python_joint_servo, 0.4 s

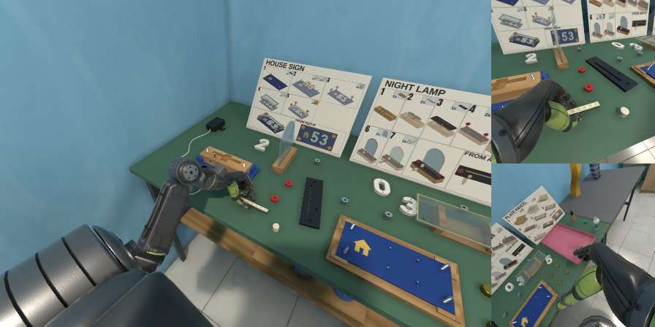R joints 77 115 -36 138 -82 76 -65, 322 -364 1107, 56 52 -65, 47 -84 -27, 96, tips 15 -12 123, 21 106 124, 4 106 125, -13 107 122, -28 104 102. L joints -2 20 27 119 55 -86 14, 410 300 795, 8 -57 -82, -99 -13 0, 8, tips 15 -31 124, 15 -64 125, 6 -44 74, -10 -40 66, -21 -39 60. Torso joints 329. Base. Head 39 41. Camera 84 52 1306, 59 47 -66, 63 -78 0
right.servo_j([1.347, 2.001, -0.628, 2.408, -1.435, 1.319, -1.136])
right.gripper.move(0.096)
right.move_thumb(0.015, -0.012, 0.123)
right.move_index(0.021, 0.106, 0.124)
right.move_middle(0.004, 0.106, 0.125)
right.move_ring(-0.013, 0.107, 0.122)
right.move_little(-0.028, 0.104, 0.102)
left.servo_j([-0.027, 0.355, 0.478, 2.076, 0.964, -1.499, 0.249])
left.gripper.move(0.008)
left.move_thumb(0.015, -0.031, 0.124)
left.move_index(0.015, -0.064, 0.125)
left.move_middle(0.006, -0.044, 0.074)
left.move_ring(-0.010, -0.040, 0.066)
left.move_little(-0.021, -0.039, 0.060)
torso.move(0.329)
base.move(0.000, 0.000, 0.000)
head.move(0.678, 0.721)

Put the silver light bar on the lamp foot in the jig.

left.servo_j([-0.030, 0.352, 0.478, 2.079, 0.957, -1.495, 0.254])
left.gripper.move(0.000)
left.move_thumb(0.015, -0.037, 0.124)
left.move_index(0.015, -0.059, 0.125)
left.move_middle(0.006, -0.044, 0.073)
left.move_little(-0.021, -0.039, 0.059)
